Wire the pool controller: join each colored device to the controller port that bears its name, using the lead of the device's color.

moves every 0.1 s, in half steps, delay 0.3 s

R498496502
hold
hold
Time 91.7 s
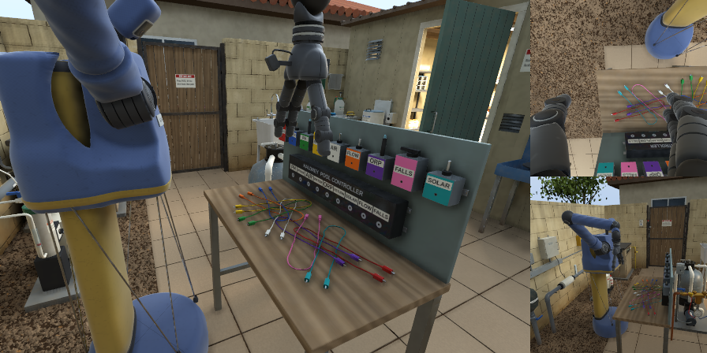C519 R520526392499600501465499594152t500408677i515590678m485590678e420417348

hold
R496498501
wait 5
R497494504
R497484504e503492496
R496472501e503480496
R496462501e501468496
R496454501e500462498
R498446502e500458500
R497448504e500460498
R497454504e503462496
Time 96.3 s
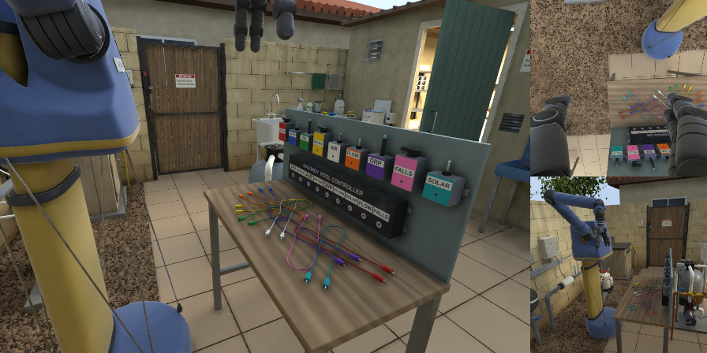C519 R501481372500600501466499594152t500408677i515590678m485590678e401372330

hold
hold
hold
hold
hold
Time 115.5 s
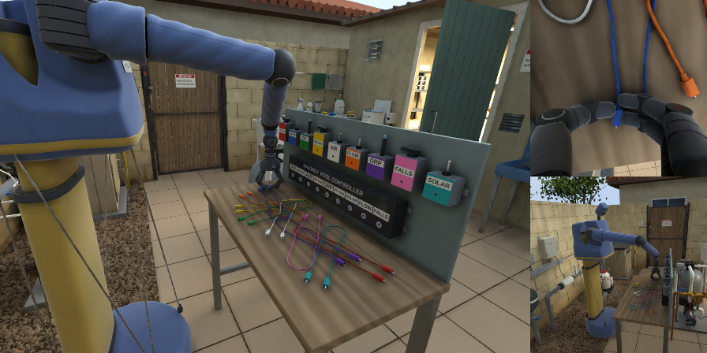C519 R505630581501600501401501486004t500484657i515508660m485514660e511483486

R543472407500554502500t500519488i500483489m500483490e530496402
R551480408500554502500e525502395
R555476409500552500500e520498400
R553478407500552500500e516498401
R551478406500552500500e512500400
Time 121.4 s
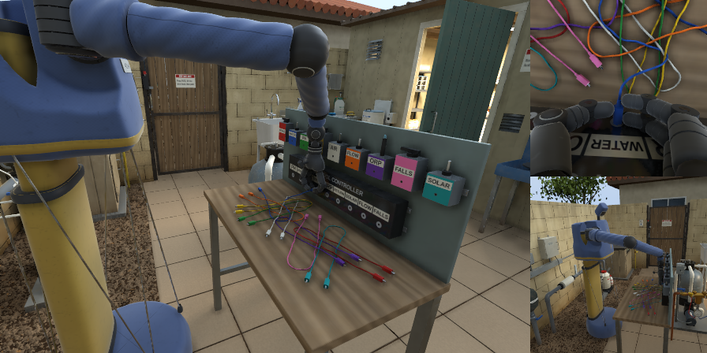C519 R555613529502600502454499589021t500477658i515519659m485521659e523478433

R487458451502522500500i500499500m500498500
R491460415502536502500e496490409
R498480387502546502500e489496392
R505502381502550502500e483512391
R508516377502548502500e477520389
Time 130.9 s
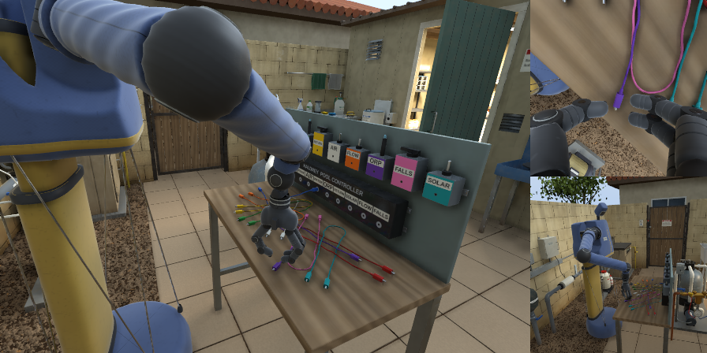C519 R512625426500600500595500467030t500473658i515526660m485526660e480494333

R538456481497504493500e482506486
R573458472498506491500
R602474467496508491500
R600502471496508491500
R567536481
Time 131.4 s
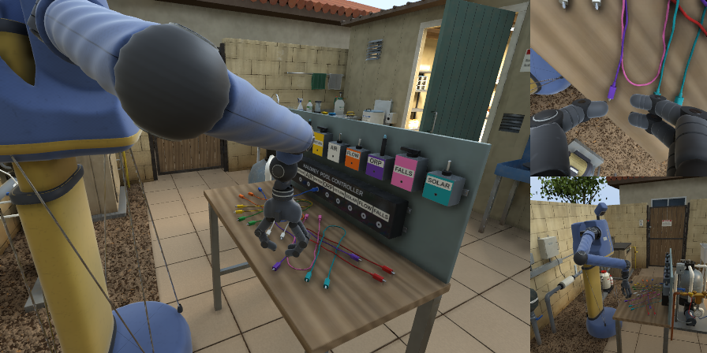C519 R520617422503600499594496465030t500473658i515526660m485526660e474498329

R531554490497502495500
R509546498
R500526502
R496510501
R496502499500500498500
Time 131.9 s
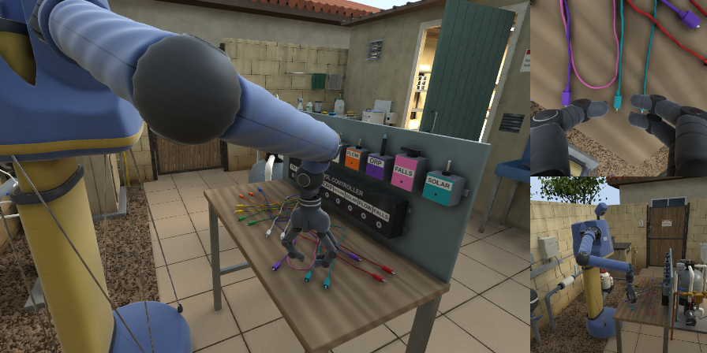C519 R536626417507600496592492462030t500473658i515526660m485526660e477502333

hold
hold
R499506504500502500500t500505500i500495500m500495500
R499516504500504500500
R499528504500506498500i500495500e505510507
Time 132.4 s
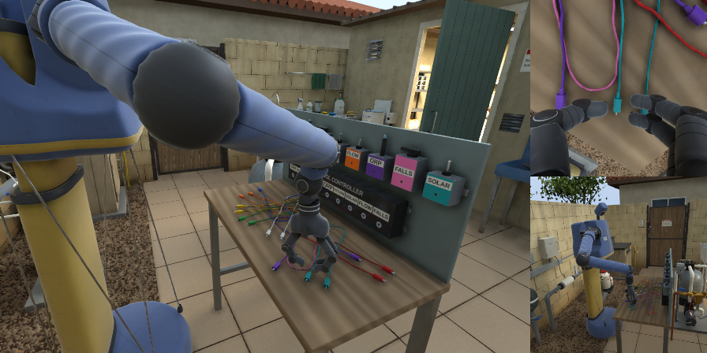C519 R536627417508600496592491462030t500473658i515526660m485526660e477502333

R499534504500506498500t500503500i500495500m500495500
R499526504i500495500m500495500
R497516504t500503500i500495500
R498506502503500505500t500503500i500495500m500495500
R498500500504500509500t500504500i500495500m500495500
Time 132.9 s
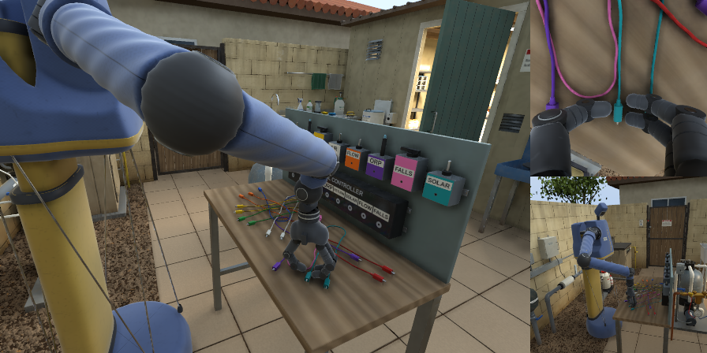C519 R536635418508600496590491458017t500479659i515519660m485519660e478505335

R500498500504500509500t500503500i500495500
R500498500504500509500t500499500i500495500m500501500
Ri500495500m500501500
R498498502502500502500i500495500
R498498502i500495500
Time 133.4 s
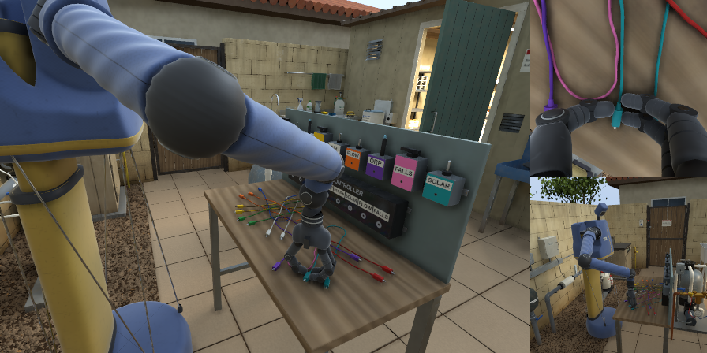C519 R536636418501600499591499458008t500482658i515512660m485515660e479506336

Ri500495500
Ri500495500
Rt500509496i500495496m500494497
Rt500517491i500490493m500488494
Rt500519489i500488491m500485492
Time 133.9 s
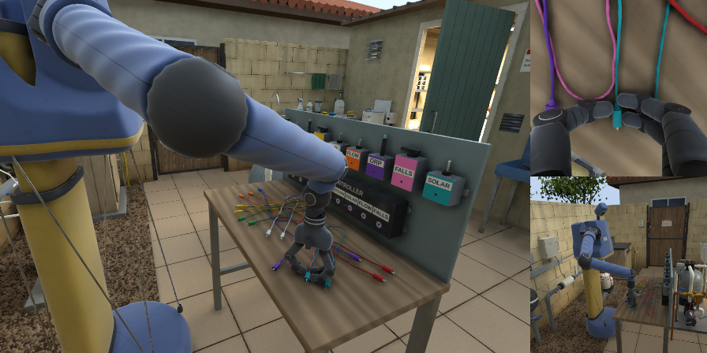C519 R536636418500600500591500458008t500480659i515506660m485516660e479506336

Rt500514493i500490494m500487494
hold
Rt500513493
hold
hold
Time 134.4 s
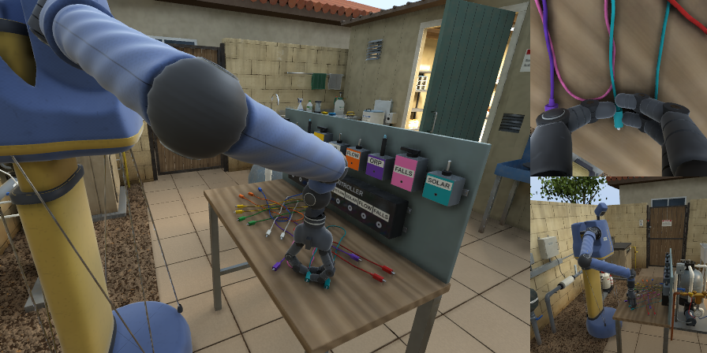C519 R536636418500600500591500458002t500485657i515504659m485515660e479506336

R498484502500498500500
R499470504500492500500
R502448511500480500500
R504432519498468500500
R508438532498456500500t500515492i500489494m500485493
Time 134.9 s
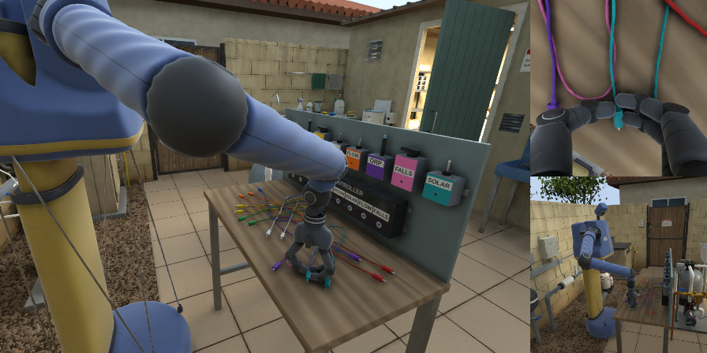C519 R537632418500600500592500462002t500485658i515504659m485515660e479505335

R512454541500446502500t500517490i500487492m500484491e528486524
R516472544500442502500t500518489i500486491m500482490e532494533
R517480546498442500500t500519488i500485491m500481490e532498535
R515486548498442500500e531502537
R515486546498442502500
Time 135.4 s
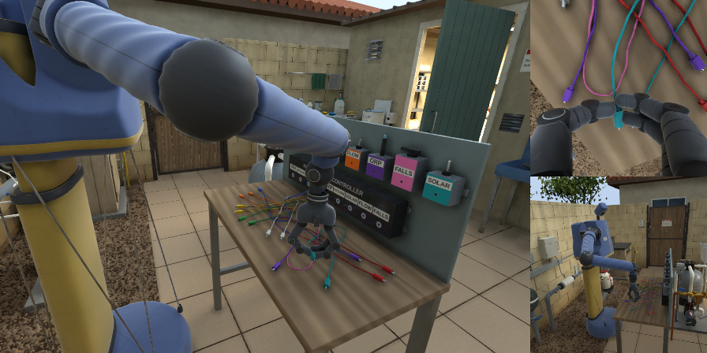C519 R540620426500600500600500501002t500485658i515504659m485515660e484500339

R517484548500444500500t500520487i500485490
R517484550500444500500
R517484550500442500500e537484542
R518486553500442500500e546458548
R518484551498442500500e546448548
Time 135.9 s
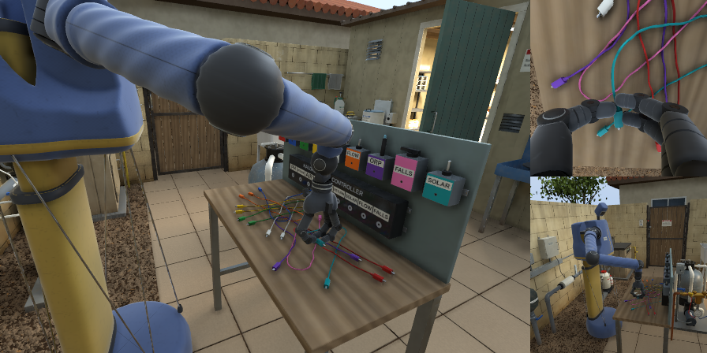C519 R545617440500600499582500557001t500485658i515503659m485515661e492501349

R518482551498442498500e536466544
R517484550500444500500
R517484550500444500500
R517486548500442500500
R517484548500442498500
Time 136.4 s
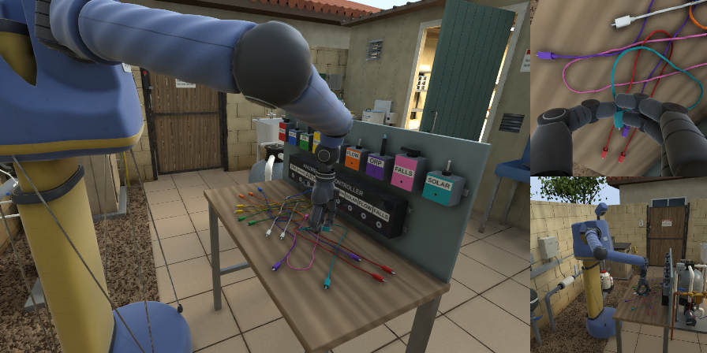C519 R550614452501600499545501589001t500485658i515503659m485515661e503491362

R517484550500442498500
R519486549500444500500e524490545
R527490550500444500500e526486552
R535492550500446498500
R542500545500456498500
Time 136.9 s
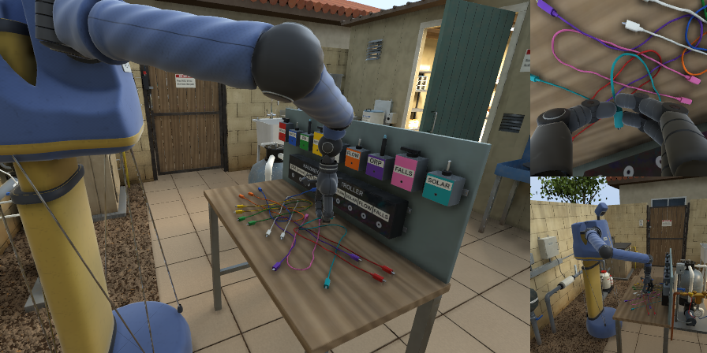C519 R556611466501600500488500599001t500485658i515503659m485515661e509489373

R547502540500468498500
R537504528500480500500
R523502517500490498500
R509500506t500519488i500486491
Rt500515491i500489493m500484492
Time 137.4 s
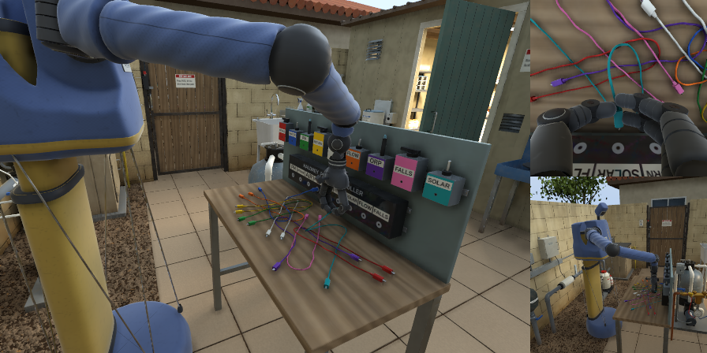C519 R566612476501600500458500591001t500485658i515503659m485515661e515488387

R498496500t500514492i500489494m500485493
R498496502
Rm500485492
R503498505498502502500
R509498506498504502500
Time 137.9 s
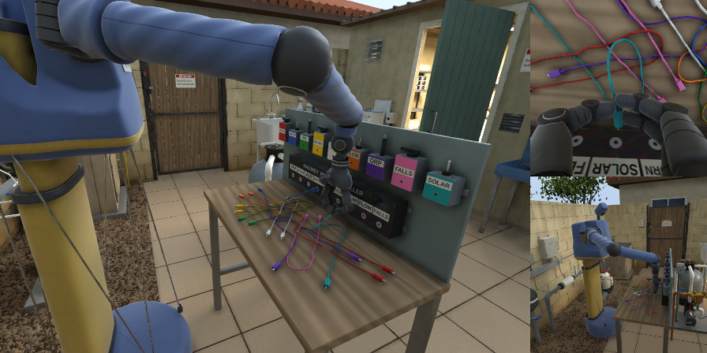C519 R568612477502600501456500590002t500485658i515503660m485515661e515488388

R516498509500508502500
R520498512500510502500
R518498512
R515496509500504500500
R513496507500502500500
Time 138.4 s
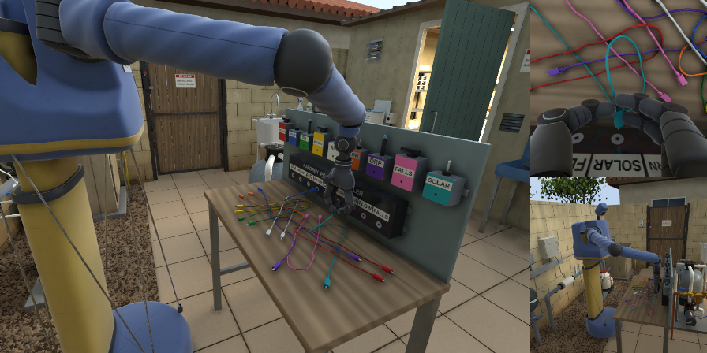C519 R572613479500600500462500592002t500485658i515503660m485515661e516489392

R511496508
R509496508
R509496508t500516490i500488492m500484491
R507496505t500518489i500487491m500483491
R505496505t500520488i500485490m500481490
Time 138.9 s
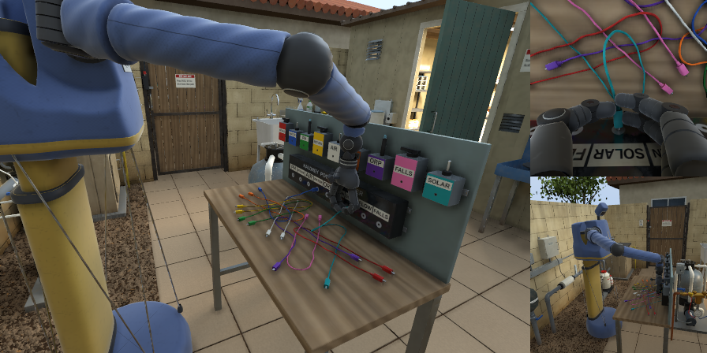C519 R575613480500600500462500593002t500485658i515503660m485515661e517489396

Rt500521487i500485489m500480489
hold
hold
R509494508501500496500
R514494511501500494500
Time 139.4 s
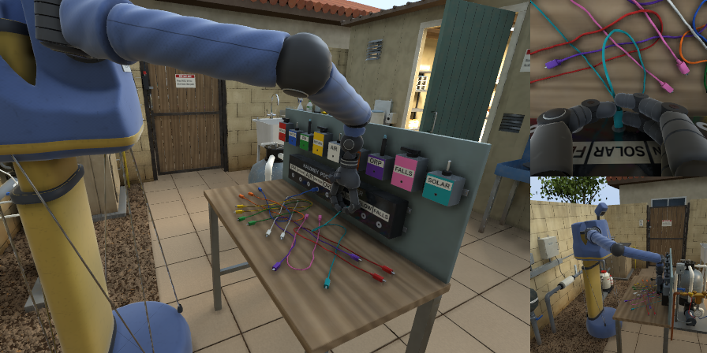C519 R576613480500600500462500593001t500485658i515503660m485515661e517489397

R518492512503500495500
R516494511e504496511
R518494512501500496500
hold
hold
R513494509t500520487
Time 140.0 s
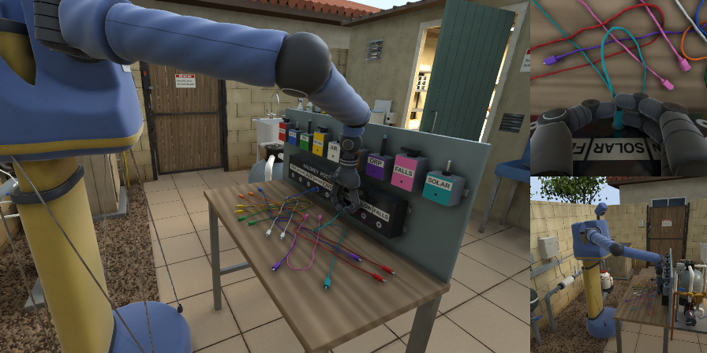C519 R577612481503600501462500593001t500485658i515503659m485515661e517489396

R507496505500500500500t500513491i500494494m500487492
R501496504t500499498i500510499m500500496
R497496504t500489501i500519501m500509499
Rt500487501i500521501m500511499
R496492501t500487502i500516502m500511500
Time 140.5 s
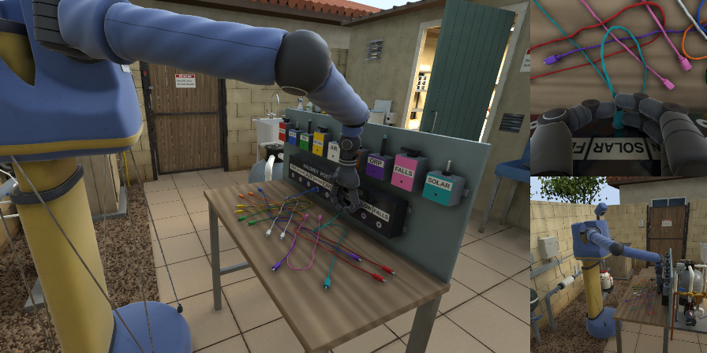C519 R577613481504600501462501593002t500485658i515504659m485515661e517489395

R490478498500502502500t500495500i500507501m500509500
R486462489500508502500t500499500m500507500
R482452456500524502500t500502500m500503500
R481454421502540502500m500498500
R489478394504552503500t500501500m500496500
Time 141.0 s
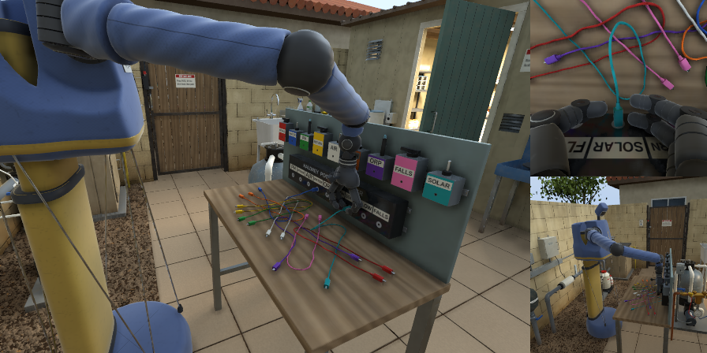C519 R576609480504600501464500593033t500471659i515526660m485528660e517487392

R499506382504558503500e463510417
R512522380504560503500e465512428
R519526383504558503500e467516438
R521530384504558501500e465522440
R523528384504558501500e466520446
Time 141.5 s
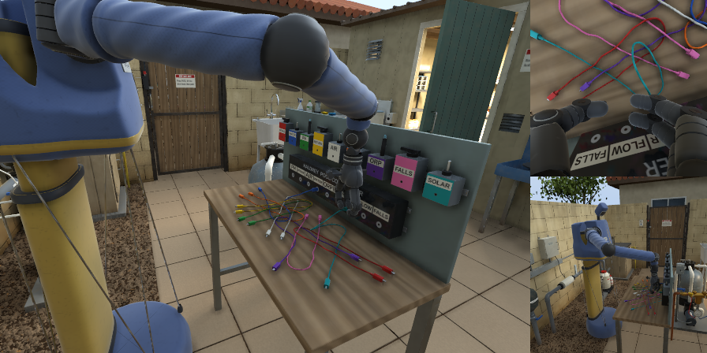C519 R575606453503600502511497599030t500473659i515526660m485526660e508486370

R525532387504558499500e470524455
R524538399502556498500e476526469
R518550430502542498500
R510558461500526498500
R505548487500512498500
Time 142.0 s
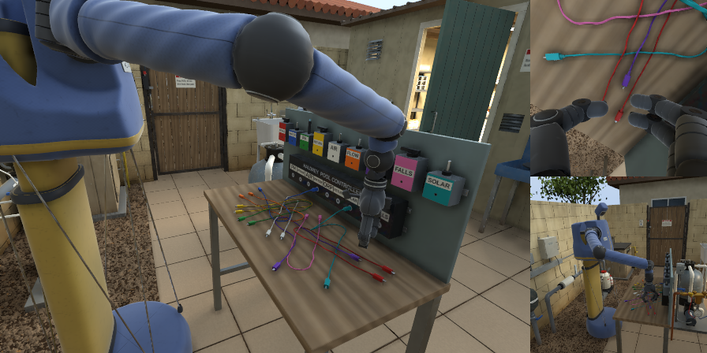C519 R582615425503600504556495582030t500473659i515526660m485526660e499491356

R500528498500504498500
R496510501498502498500
R496500501
hold
hold
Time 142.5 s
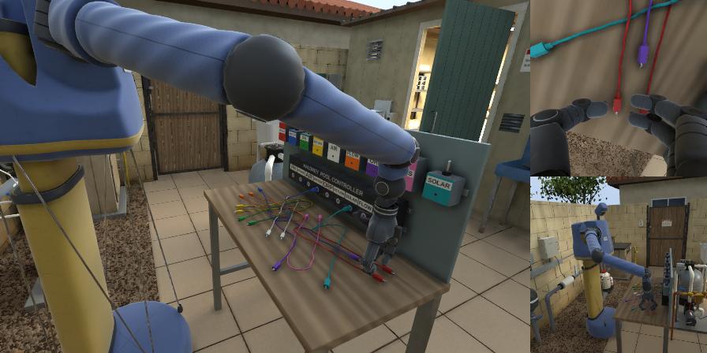C519 R585627417504600505570494571030t500473659i515526660m485526660e498497356

hold
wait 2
R498494502
hold
R498496502
hold
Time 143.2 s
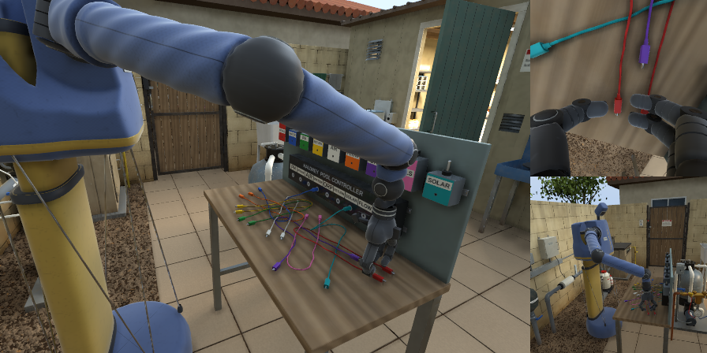C519 R585627417505600504570494571030t500473659i515526660m485526660e498497356

hold
R498506502502502498500t500504500i500495500m500496501
R497516504
R498528502502502498500t500504500i500495500m500495500
R497534504503502496500t500503500i500495500m500495500
R496530501t500503500i500495500m500495500
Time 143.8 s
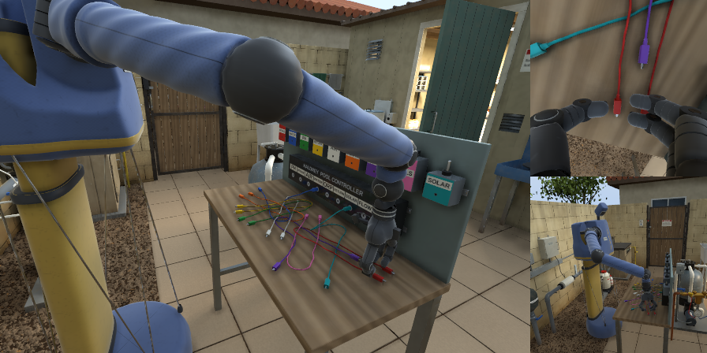C519 R585629418505600505571493570025t500475659i515523660m485523660e498498356

R498516502500502500500t500503500i500495500m500495500
R498506502497502504500t500504500i500495500m500495500
R499500504493500505500t500504500i500495500m500495500
R499500504493500507500t500504500i500495500m500495500
R499500504492500509500t500501500i500495500m500494500
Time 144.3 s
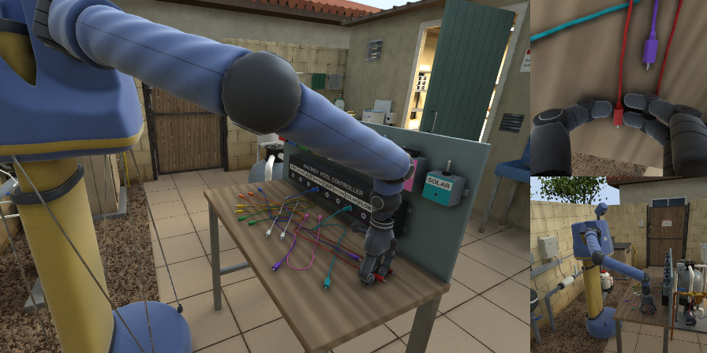C519 R585636418505600506572493569013t500480659i515516660m485516660e498502358

R498498502t500498500i500495500m500500499
Ri500494500
Ri500494499
Ri500494499
Rt500502499i500499499
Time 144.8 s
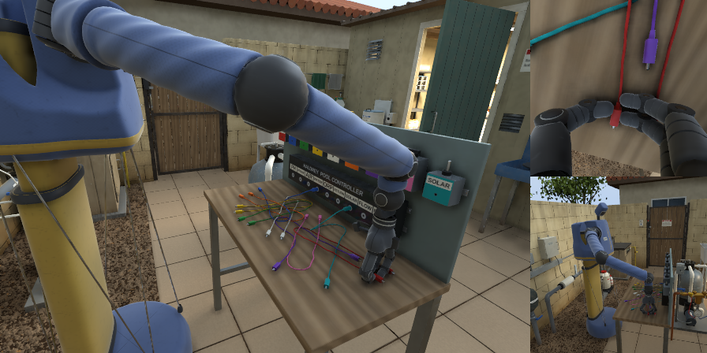C519 R585636418500600501572499569008t500480659i515509661m485513660e501502364

Rt500510496i500494496m500493497
Rt500517491i500489493m500487494
Rt500521487i500484489m500483490
Rt500520488i500484490m500483491
Rt500516491i500487492m500485492
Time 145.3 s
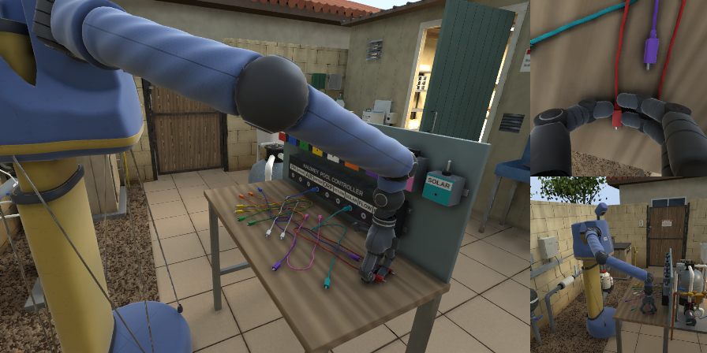C519 R585636418500600501572499569004t500483658i515506660m485514660e501502364

R496496499t500513493i500489494m500487494
hold
hold
Rt500514492
hold
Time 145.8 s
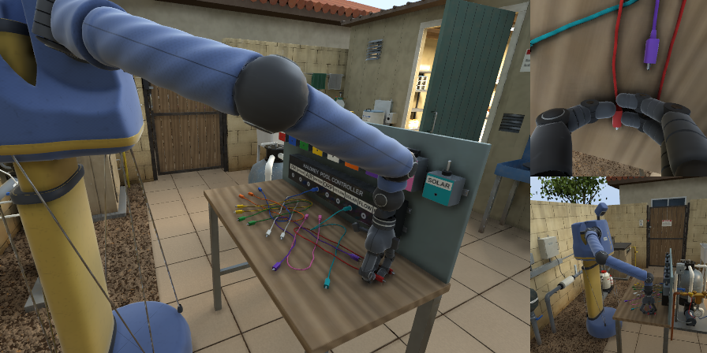C519 R585636418500600501572499569003t500484657i515506660m485514660e501502364

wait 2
Ri500488493
Rt500515492m500486493
R496490501t500517490i500485491m500483491e507492507
R496478501498498500500t500519488i500484490m500482490e507486505
R489456504500494500500t500518489
R472434507500490500500t500515491i500487492m500485492
R449422510500484500500i500488493
R419426517500478502500t500517490i500486491m500484491
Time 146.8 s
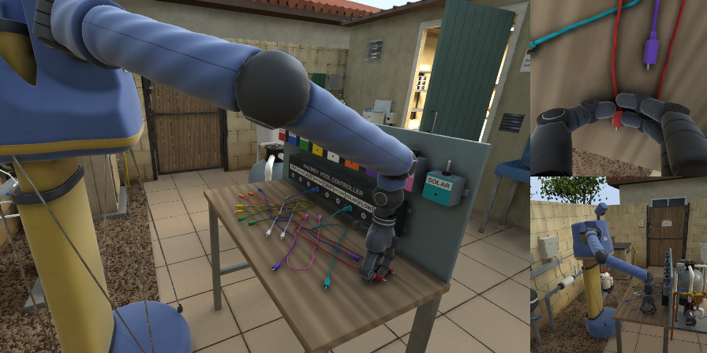C519 R584632418500600500571500571002t500484658i515505660m485514660e501499362

R401438527500474502500t500519488i500485490m500482490
R395452538500474502500t500520488i500484490m500481490
R394466552500474502500e484488476
R401474568500474502500i500484489e497488493
R408478584500476502500
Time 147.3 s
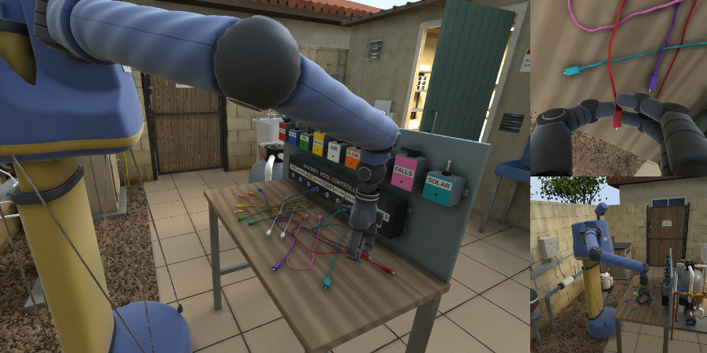C519 R566616422501600500557499582002t500485658i515505660m485514660e493490348

R417480591500478502500
R422484597500480502500
R427488602500482502500
R430490604500482502500t500519488i500484490m500482490e537512558
R436488606500482502500t500516490i500487492m500484491e540508565
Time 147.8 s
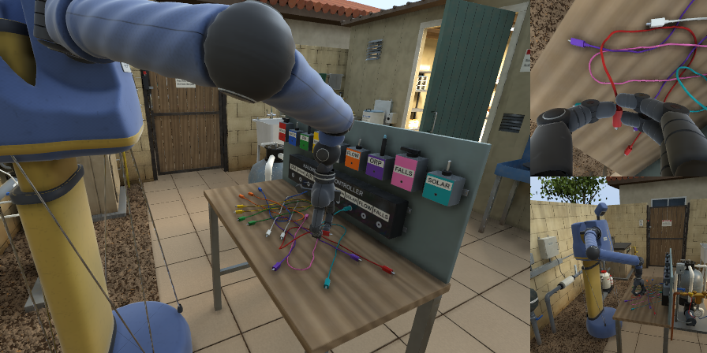C519 R542610441501600499538500592002t500485658i515505660m485514661e496490350

R442488607500482502500t500515491i500488493m500485492e541510571
R444492605500482502500e544500578
R449492610502482500500e553464594
R455490613502480500500e559428612
R459490614500480500500t500517490i500486491m500484491e552442616
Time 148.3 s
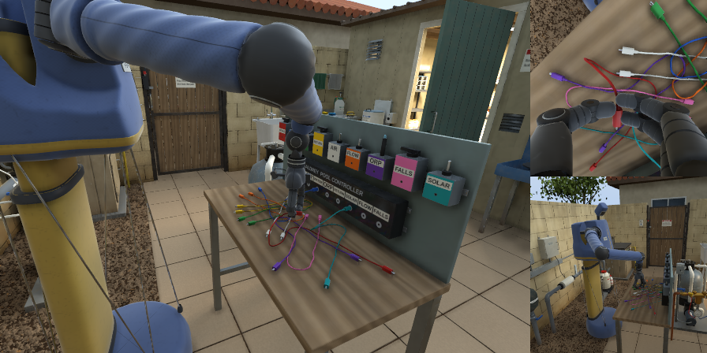C519 R524608469501600499522501598002t500485658i515505660m485514661e507492370

R463492615500480500500t500519488i500485490m500482490e539482614
R466494618500478502500e529508610
R475496617500478500500t500515491i500487492m500485492e523512609
R482498619502478500500i500488492e518508616
R490500620502476500500e513504617
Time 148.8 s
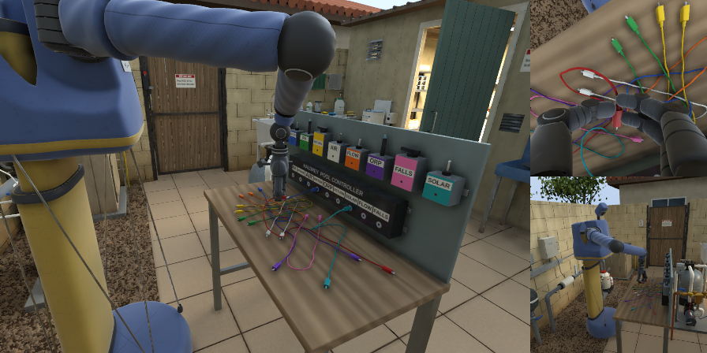C519 R513606499501600499504501600002t500485658i515505660m485514661e519482402

R502500621500472500500
R519504618500468498500
R537510609502468498500t500516491i500487492
R556514597502470498500t500518489i500485491m500483490
R564516580502474498500t500520487i500484489m500481489e493504578
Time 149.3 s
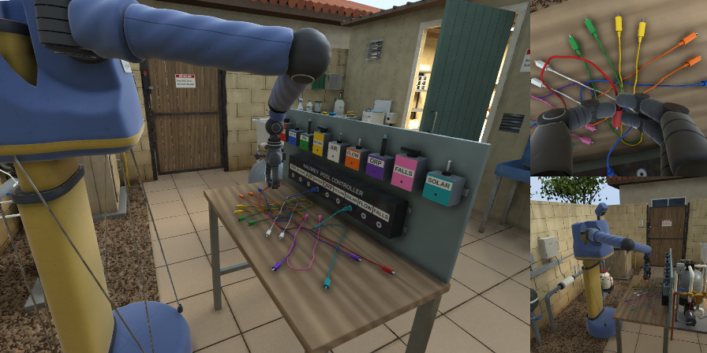C519 R511607531501600499480501598002t500485658i515505660m485514661e523483434

R562516559500482498500i500483489m500480489e492502562
R551512539500488498500e493502544
R535508521e495510524
R520502510503498496500e498506508
Ri500484490m500481489
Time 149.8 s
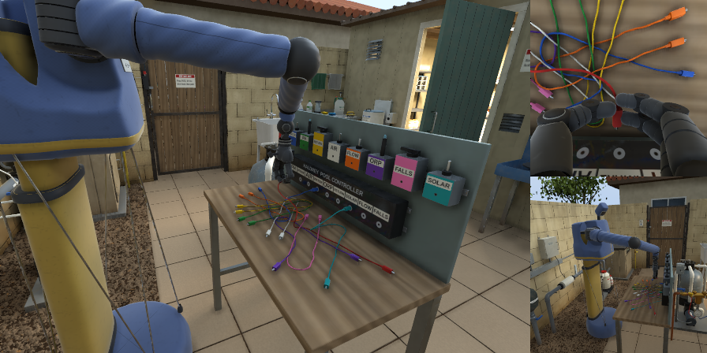C519 R526612553500600499458501591002t500485658i515504660m485514661e521483454

Rt500517490i500487492m500484491
Rt500515491i500488493m500485492
hold
Ri500488492
hold
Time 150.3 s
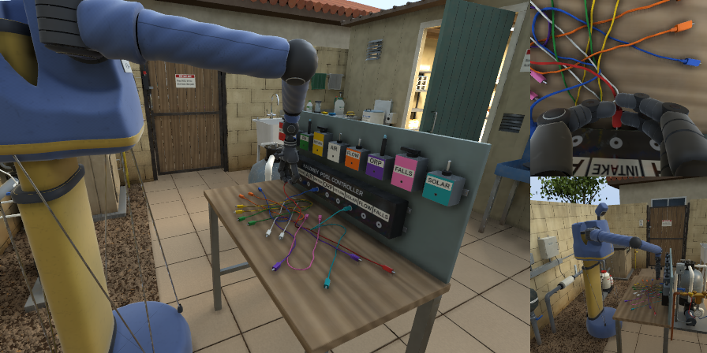C519 R530612555502600500456500590002t500485659i515504660m485514661e520484455

R498498502
R498500502
hold
hold
hold
R502496502
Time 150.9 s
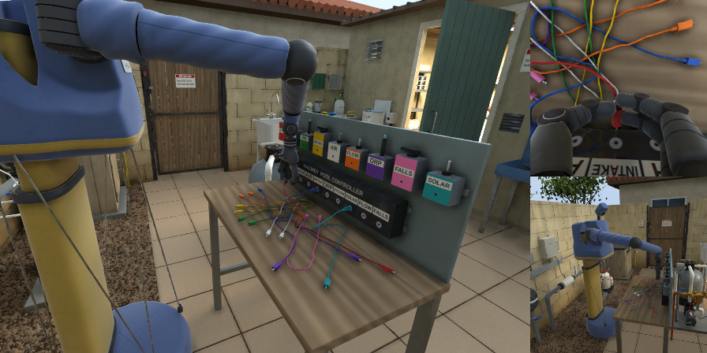C519 R530613555502600500456500590002t500484659i515505661m485514661e520484455

R507496505500498502500
R514494511
R518494512500498502500
R516496511
R515498509
R511498508
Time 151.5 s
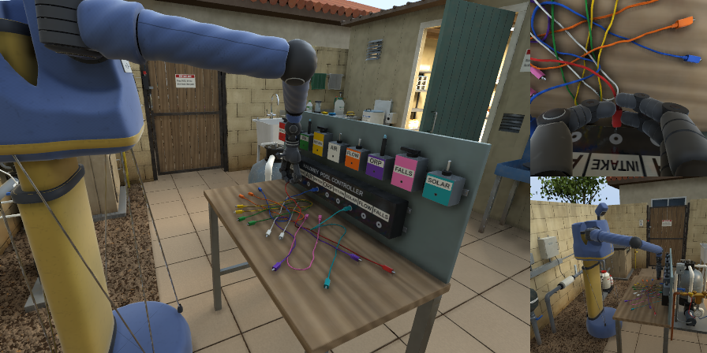C519 R533612557500600500455500589002t500484659i515505661m485514661e520484457

R511496506
R509496506
R509496506
R507496505t500518489i500486491m500483491
Rt500519488i500485490m500482490
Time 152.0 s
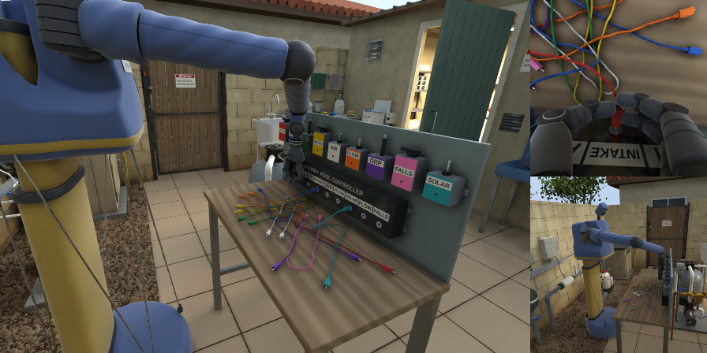C519 R536612559500600500455500589002t500484659i515505661m485513661e520484459

Rt500521486i500483488m500480488
hold
R505496503
R509494506501500496500
R515492509501500494500
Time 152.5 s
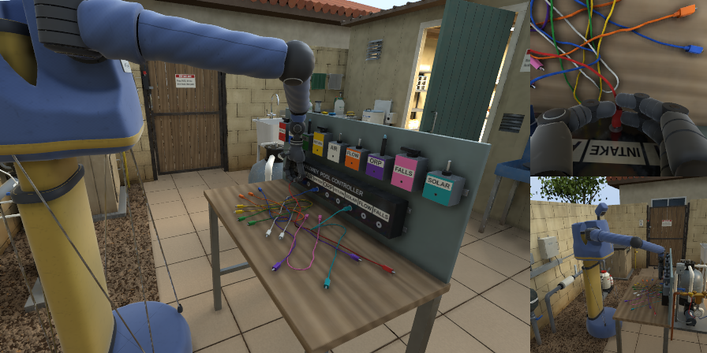C519 R537612559500600500455500589001t500485659i515504660m485513661e519484460

R520492510503500495500
R522492513
R516494509
R516494509
hold
